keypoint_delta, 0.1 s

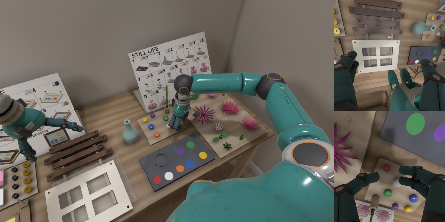R 55 703 549, 0 100 1, -56 1 -83, 35, tips 0 -27 129, 12 26 131, -12 26 131. L -330 484 313, 20 97 14, 85 -24 46, 126, tips 0 75 145, 12 -74 147, -12 -74 147. Base. Camera 750, -1 75 66, 100 1 0

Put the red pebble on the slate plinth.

R501503501498500496503500504i500500500m500500500 L500500500 B500500500
